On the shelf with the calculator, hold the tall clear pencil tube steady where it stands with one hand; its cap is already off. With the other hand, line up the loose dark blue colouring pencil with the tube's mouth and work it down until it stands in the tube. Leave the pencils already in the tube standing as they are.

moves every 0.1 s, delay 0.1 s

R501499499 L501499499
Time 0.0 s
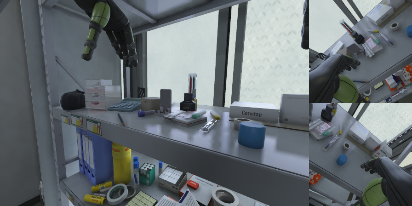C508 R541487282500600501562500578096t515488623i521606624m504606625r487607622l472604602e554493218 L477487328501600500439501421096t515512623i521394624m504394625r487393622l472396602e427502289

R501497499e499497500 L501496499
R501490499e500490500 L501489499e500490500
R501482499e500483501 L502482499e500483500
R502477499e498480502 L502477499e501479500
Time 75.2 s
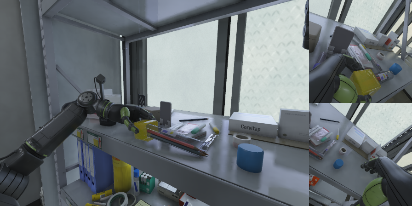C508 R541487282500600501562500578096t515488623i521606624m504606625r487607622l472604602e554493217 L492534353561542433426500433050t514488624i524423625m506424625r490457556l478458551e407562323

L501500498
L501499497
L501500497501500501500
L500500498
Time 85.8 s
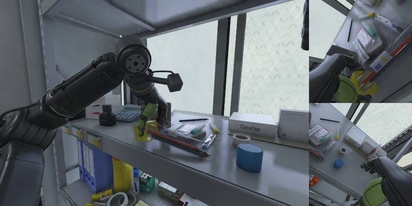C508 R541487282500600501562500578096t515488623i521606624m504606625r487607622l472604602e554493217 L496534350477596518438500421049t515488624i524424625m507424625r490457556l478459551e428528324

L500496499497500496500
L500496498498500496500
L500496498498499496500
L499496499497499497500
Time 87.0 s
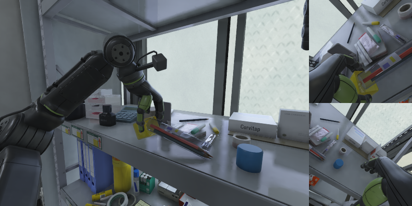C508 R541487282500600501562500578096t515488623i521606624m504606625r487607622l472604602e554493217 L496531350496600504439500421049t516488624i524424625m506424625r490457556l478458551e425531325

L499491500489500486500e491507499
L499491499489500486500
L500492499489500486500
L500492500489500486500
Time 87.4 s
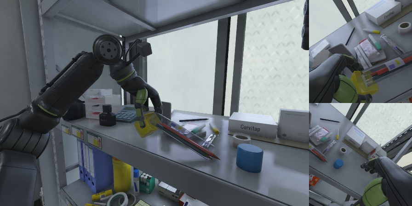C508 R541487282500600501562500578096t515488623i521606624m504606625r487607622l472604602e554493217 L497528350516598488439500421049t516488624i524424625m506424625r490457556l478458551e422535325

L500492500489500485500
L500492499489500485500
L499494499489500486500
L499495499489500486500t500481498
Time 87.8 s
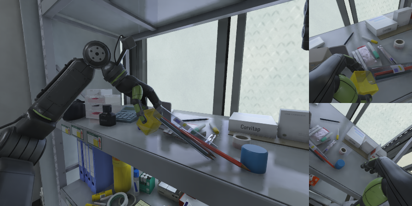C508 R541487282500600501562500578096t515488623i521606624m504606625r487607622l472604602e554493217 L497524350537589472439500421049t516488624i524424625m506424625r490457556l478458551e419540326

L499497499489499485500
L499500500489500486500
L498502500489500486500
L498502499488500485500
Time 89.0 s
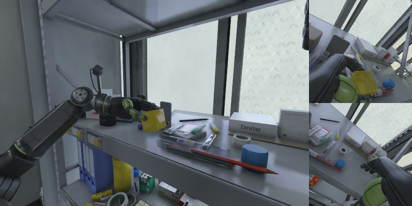C508 R541487282500600501562500578096t515488623i521606624m504606625r487607622l472604602e554493217 L497524350576528441438500421049t515488625i524424625m506424625r490457556l478458551e404562320

L501503498503500504500
L501504498504500505500
L501504498504500505500
L501504498504500505500
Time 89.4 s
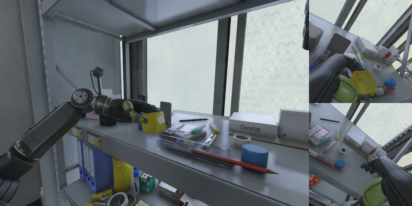C508 R541487282500600501562500578096t515488623i521606624m504606625r487607622l472604602e554493217 L497526350575532442439500421049t515488625i524424625m506424625r490457556l478458551e404562320

L500503498504500505500
L501504498504500505500
L501505498504500505500
L502506497504500506500
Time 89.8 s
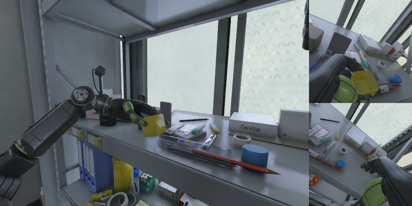C508 R541487282500600501562500578096t515488623i521606624m504606625r487607622l472604602e554493217 L497528350572540444439500421049t516488625i524424625m506424626r490457556l478458551e405561321

L502505498504500506500t498481498m500510497
L501503498504500505500
L500502498503500503500
Lt501481497
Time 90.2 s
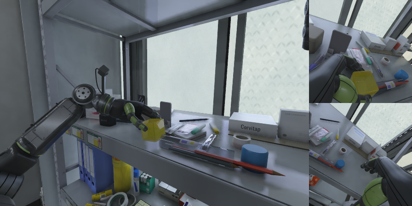C508 R541487282500600501562500578096t515488623i521606624m504606625r487607622l472604602e554493217 L497531350569549446439500421049t514488625i524424625m507424626r490457556l478458551e406560321

hold
hold
hold
Ri501500500r500492501l500499501
Ri502500500m501500500r500462496l502480507
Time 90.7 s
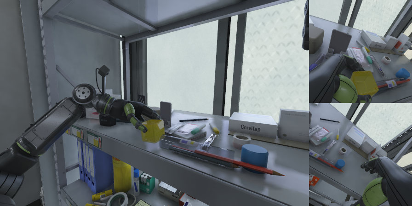C508 R541487282500600501562500578096t515488623i521606624m504606625r487606622l472604602e554493217 L497532350568550447439500421049t514488624i524424625m507424626r490457556l478458551e406560321

Rm502500500r502438471l505448498
Rm502500500r503448450l507439471 Lt503481498
Ri501500500r503476452l505461452
Rl502488465
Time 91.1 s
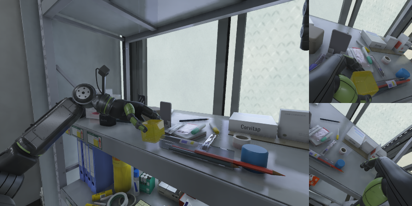C508 R541487282500600501562500578096t515488623i523606624m506606625r490540582l478542587e554493217 L497532350568550447439500421049t515488624i524424625m507424625r490457556l478458551e406560321

Rl500501484
hold
R499503502t500511501i500485501m500488500l500501497
R498508508500499499500t500512501
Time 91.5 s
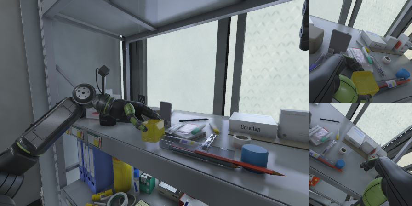C508 R541487282500600501562500578096t515488623i524604625m506606625r490540566l479539561e554493217 L497532350568550447439500421049t516488625i524424625m507424625r490457556l478458551e406560321

R495515517500499498500t500513501i500488500m500488500
R493523526500499497500t500512500m500488500
R491529531501498497500t500505500i500495500m500494500 Lt500481497
R490531533501498497500t500504500i500495500m500495500
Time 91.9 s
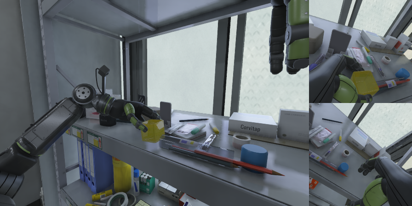C508 R538496292504600500561497579068t515505625i524589625m506588625r490540566l478539560e555494221 L497532350568550447439500421049t516488625i524424625m507424625r490457556l478458551e406560322

R491532533501498497500t500504500i500498500
R491533533502498497500t501517499i500494500m500492499r500501498l501500498
R490533532502498496500t500504500i500497500m500497500r500501499l501500500e499512524
R490533531502498496500t500497500i500501500m500501500
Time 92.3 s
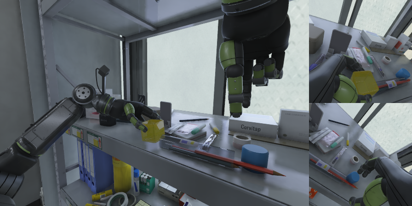C508 R534510308509600502558493581051t516516624i524583625m506582625r490540565l479539559e556497228 L497532350568550447439500421049t515488624i524424625m507424625r490457556l478458551e406560321

R491533530503498497500i500502500m500503500r500500501
R492530528503498497500
R493524521502498498500e498513521
R495517514502498499500e500512518
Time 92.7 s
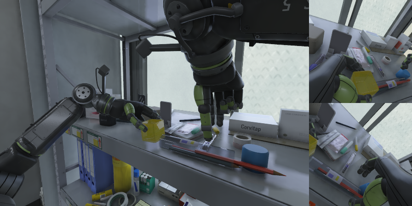C508 R530524321514599505555488582060t515510624i524584625m506584625r490540566l479539560e555502238 L497532350568550447439500421049t515488624i524424625m507424625r490457556l478458551e406560321

R498510508501499499500e498507510
Re497503505
hold
hold
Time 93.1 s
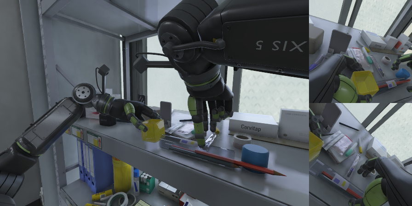C508 R530528325515599506554486583060t515509624i524584625m506585625r490540566l479539560e555505242 L497531350568550447439500421049t515488624i524424625m507424625r490457556l478458551e406560321

hold
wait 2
R500498497
R500498496
hold
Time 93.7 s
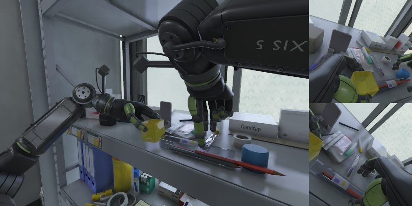C508 R530528325515599506554486583060t515509624i524584625m506585625r490540566l479539560e555505242 L497532350568550447439500421049t515488624i524424625m507424625r490457556l478458551e406560321

hold
R501499498
hold
R501505499
R501512499t500505500i500495500m500495500
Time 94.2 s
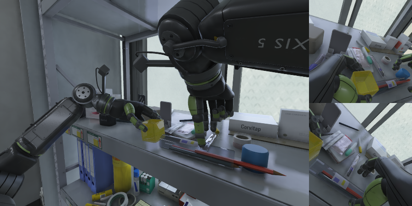C508 R530528325515599507554486583060t515509624i524584625m506585625r490540566l479539560e555505242 L497532350568550447439500421049t515488624i524424625m507424625r490457556l478458551e406560321

R501515499
R501514499501500500500t500503500i500499500m500499500
R500512499t500514498i500494499m500495499r500500498l500500498
R500511498t500504500i500497500m500498500r499500500l500500499
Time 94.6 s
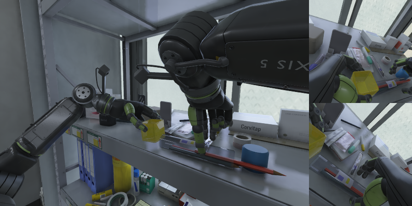C508 R530534325515599507554486583052t515513624i524580625m506581625r490540566l479539560e558506243 L497532350568550447439500421049t515488624i524424625m507424625r490457556l478458551e406560321

R500510498t500498500i500501500m500499500l500499500
R500508498i500503501r500500501l500500501
R501504498i500502500
R501501498
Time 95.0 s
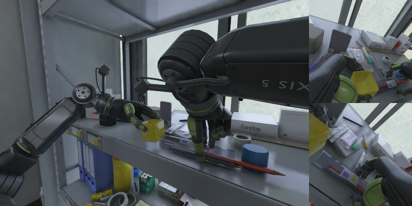C508 R530539326515599507554486583048t515516624i524579625m506579625r490540566l479539559e559507243 L497532350568550447439500421049t515488624i524424625m507424625r490457556l478458551e406560321

hold
hold
Rt500505500i500495500m500496500
hold
Rt500505500i500495500m500496500
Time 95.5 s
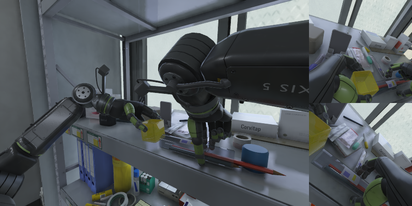C508 R530539326515599507554486583047t515516624i524578625m506578625r490540566l479539560e560507243 L497532350568550447439500421049t515488624i524424625m507424625r490457556l478458551e406560321

Rt500504500i500495500m500496500
Rt500504500i500495500m500496500
Ri500495500m500496500
Rt500499500i500499500m500496500
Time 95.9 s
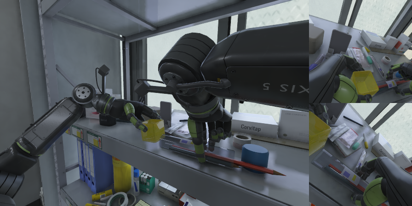C508 R530539326515599507554486583036t515521624i524571625m506572625r490540566l479539560e560507243 L497532350568550447439500421049t515488624i524424625m507424625r490457556l478458551e406560321

Rm500499500
Rt500505499i500498499
Rt501511498i499495499m500499499r500500497l500500498
Rt501513498i499494499m500496499
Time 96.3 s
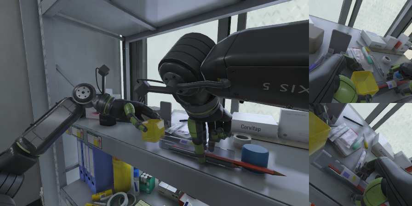C508 R530539326515599507554486583035t515521624i524570625m506571625r490540566l479539560e560507243 L497532350568550447439500421049t515488624i524424625m507424625r490457556l478458551e406560321

Rr500500497l501500497
Ri500493499m500495499r500500497
Rr500500497l501501498
Rr500500497l500500498
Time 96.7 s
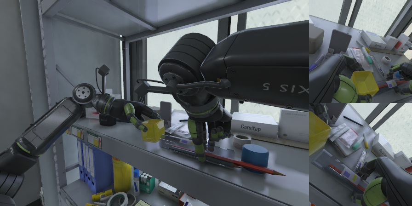C508 R530539326515599507554486583032t515523624i524570625m506571625r490540562l479539556e560507243 L497532350568550447439500421049t515488624i524424625m507424625r490457556l478458551e406560321

hold
R500496498499500499500r500501497l500500498
R500493498498500497500
R499492498497500496500r500501498l500501498
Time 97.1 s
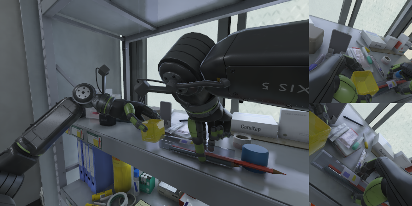C508 R530539326516599507554486583032t515523624i524569626m506571625r490540559l479540554e559507243 L497532350568550447439500421049t515488624i524424625m507424625r490457556l478458551e406560321

R499492498497500496500
R499491498498500496500r499501498l500501498
R500491498498500495500 Lt500481498i499508499m500511497
R500493499498500496500
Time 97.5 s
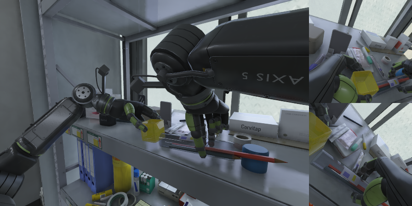C508 R530536325522598502553486584032t515523624i524569626m506571625r490541557l478541552e554507244 L497532350568550447439500421049t515488624i524424625m507424625r490457556l478458551e406560321

R500494499499499496500
R500493498500497495500
R499490497501495493500
R497487497502492490500
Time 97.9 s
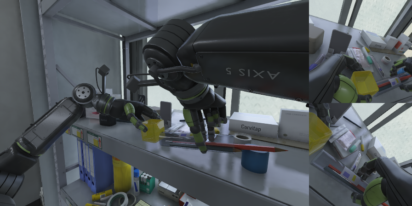C508 R530533325528596501551484585032t515523624i524569626m506571625r490542556l478541551e551507245 L498532350568550447439500421049t515488624i524424626m507424625r490457556l478458551e406560321

R496485497503490488500
R497485497503489487500e500498497
R497485497503488487500e503499498
R498485498504488487500
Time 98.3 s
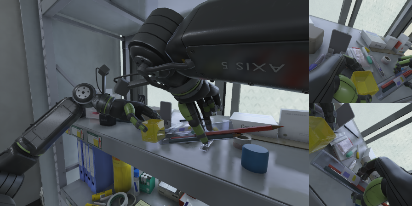C508 R529527326544589509534474590032t515523624i524569626m506571625r490542556l478541551e550505242 L498531350568550447439500421049t515488624i524424626m507424625r490457556l478458551e406560321

R497485498504489487500
R497485497503489487500
R497484496503489487500
R497485497504489487500
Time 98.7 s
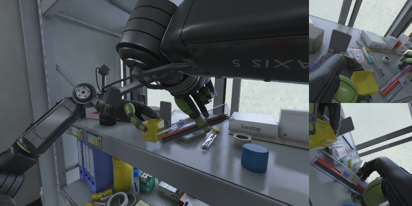C508 R528520326559578522512465593032t515523624i524569626m506571625r490542556l478541551e551502238 L498531350568550447439500421049t515488624i524424626m507424625r490457556l478458551e406560321

R498485497504488487500
R498486497503488487500
R498487497503489487500
R498489498503489487500
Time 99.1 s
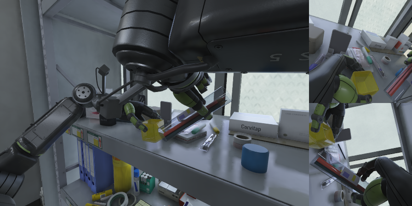C508 R527513326568563537488460591032t515523624i524569626m506571625r490542556l478541551e554500234 L498531350568550447439500421049t515488624i524424626m507424625r490457556l478458551e406560321

R498491499503488487500
R498493499503488488500
R499494499504489488500
R499494499504489487500
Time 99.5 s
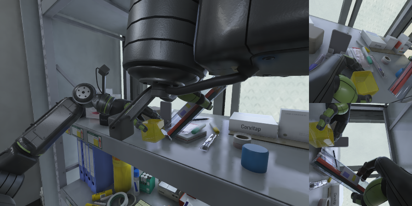C508 R526509327571547552464461585032t515523624i524569626m506571625r490542556l478541551e559499230 L498531350568550447439500421049t515488624i524424626m507424625r490457556l478458551e406560321

R498494499503489487500
R498494499503489487500
R498494500503488487500
R499494500503488487500
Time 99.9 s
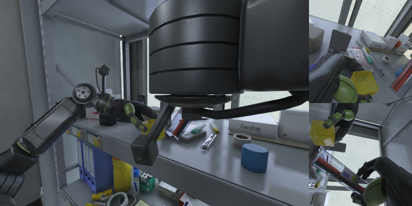C508 R525506328569530566443467575032t515523624i524569626m506571625r490542556l478541551e564498228 L497531350568550447439500421049t515488624i524424626m507424625r490457556l478458551e406560321

R500494499504489487500
R500494499504489488500 Lt502481498
R499493500503489488500e509500493
R499493500503488487500e507499492
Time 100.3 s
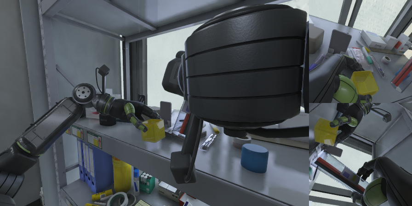C508 R524503329561513578425476562032t515523624i524569626m506571625r490542556l478541551e570499225 L497531350568550447439500421049t515488625i524424626m507424625r490457556l478458551e406560321

R499493499503488487500e510502495
R500494499503489488500
R500495500503491489500
R501495500503493492500
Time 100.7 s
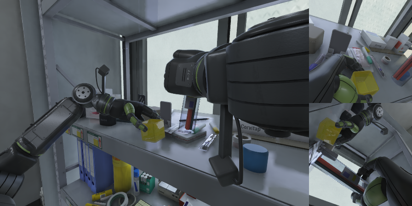C508 R523500330548498588412490547032t515523624i524569626m506571625r490542556l478541551e575500222 L497531350568550447439500421049t516488625i524424626m507424625r490457556l478458551e406560321

R500497499502495494500e500499497
R500498498501497497500
R499498497500499499500
R500498498
